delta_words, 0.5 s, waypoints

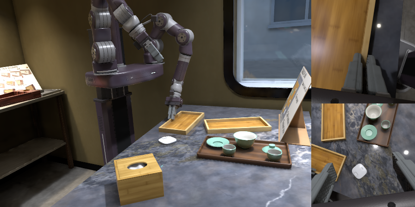R 7 87 1063, 58 81 2, 2 0 -100, 94. L 58 473 1406, -24 85 -46, -88 0 47, 10. Base. Camera 503, -2 26 97, 100 8 0

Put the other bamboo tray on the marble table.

R near 1 L right 15 up 36 away 4 ccw 4 close 10 B500500500
